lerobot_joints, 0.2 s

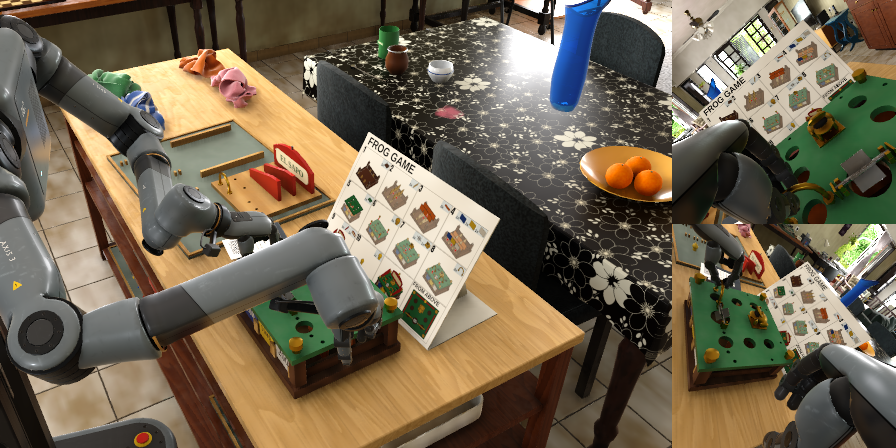R joints 17 61 -1 87 91 -81 -53, 553 -435 242, 0 0 -100, 54 84 0, 33, tips 16 22 123, 26 71 124, 6 71 124, -13 40 67. L joints 43 11 -79 95 -6 -100 99, 489 -93 161, 21 7 -98, -95 -24 -22, 3, tips 17 -36 123, 24 -55 125, 6 -55 125, -13 -41 60. Torso joints 768. Base. Camera 326 -1125 983, 23 78 -58, 96 -29 -1
{"right_j1.pos": 17.0, "right_j2.pos": 61.1, "right_j3.pos": -1.1, "right_j4.pos": 87.0, "right_j5.pos": 91.1, "right_j6.pos": -81.4, "right_j7.pos": -52.9, "right_grip.pos": 35, "right_thumb_x.pos": 16.5, "right_thumb_y.pos": 21.6, "right_thumb_z.pos": 123.2, "right_index_x.pos": 25.8, "right_index_y.pos": 71.4, "right_index_z.pos": 124.4, "right_middle_x.pos": 5.6, "right_middle_y.pos": 71.4, "right_middle_z.pos": 124.3, "right_ring_x.pos": -13.1, "right_ring_y.pos": 40.1, "right_ring_z.pos": 66.5, "left_j1.pos": 42.8, "left_j2.pos": 11.3, "left_j3.pos": -79.0, "left_j4.pos": 95.3, "left_j5.pos": -5.8, "left_j6.pos": -100.0, "left_j7.pos": 99.5, "left_grip.pos": 3, "left_thumb_x.pos": 17.1, "left_thumb_y.pos": -35.7, "left_thumb_z.pos": 123.1, "left_index_x.pos": 24.2, "left_index_y.pos": -54.8, "left_index_z.pos": 124.9, "left_middle_x.pos": 5.6, "left_middle_y.pos": -55.2, "left_middle_z.pos": 124.7, "left_ring_x.pos": -13.3, "left_ring_y.pos": -41.3, "left_ring_z.pos": 60.0, "t1.pos": 767.8, "forward.pos": 0.0, "left.pos": 0.0, "turn_left.pos": 0.0}

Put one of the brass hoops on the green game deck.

{"right_j1.pos": 17.0, "right_j2.pos": 61.1, "right_j3.pos": -1.1, "right_j4.pos": 87.0, "right_j5.pos": 91.1, "right_j6.pos": -81.4, "right_j7.pos": -52.9, "right_grip.pos": 35, "right_thumb_x.pos": 16.2, "right_thumb_y.pos": 21.7, "right_thumb_z.pos": 123.3, "right_index_x.pos": 26.0, "right_index_y.pos": 72.0, "right_index_z.pos": 124.5, "right_middle_x.pos": 5.6, "right_middle_y.pos": 71.5, "right_middle_z.pos": 124.3, "right_ring_x.pos": -13.3, "right_ring_y.pos": 40.2, "right_ring_z.pos": 66.0, "left_j1.pos": 42.5, "left_j2.pos": 11.0, "left_j3.pos": -79.4, "left_j4.pos": 94.4, "left_j5.pos": -6.1, "left_j6.pos": -99.4, "left_j7.pos": 99.9, "left_grip.pos": 0, "left_thumb_x.pos": 17.9, "left_thumb_y.pos": -41.3, "left_thumb_z.pos": 122.4, "left_index_x.pos": 24.2, "left_index_y.pos": -52.0, "left_index_z.pos": 123.6, "left_middle_x.pos": 5.6, "left_middle_y.pos": -52.9, "left_middle_z.pos": 123.7, "left_ring_x.pos": -13.2, "left_ring_y.pos": -41.3, "left_ring_z.pos": 59.9, "t1.pos": 767.8, "forward.pos": 0.0, "left.pos": 0.0, "turn_left.pos": 0.0}
